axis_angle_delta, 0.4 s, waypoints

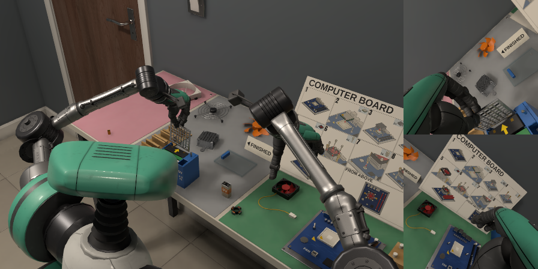R 501 -103 279, -1 0 -100, 100 0 -1, 96, tips 15 -12 123, 21 106 124, 4 106 125, -13 107 122, -28 104 102. L 542 312 178, 3 14 -99, -100 -7 -4, 0, tips 15 -39 124, 23 -52 125, 7 -52 125, -10 -42 56, -22 -42 51. Base. Camera -165 -515 901, 57 59 -58, 70 -71 -3

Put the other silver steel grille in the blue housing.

right position: 0.0 0.0 0.0
left position: 0.1 0.0 -0.7; rotation: 0.20 -0.98 -0.05 0.3; thumb: 0.2 -1.4 -0.5; index: -0.2 0.7 -0.3; middle: -0.1 0.7 -0.3; ring: 0.0 0.1 0.1; little: 0.0 0.0 0.0
base: 0.0 0.0 0.0
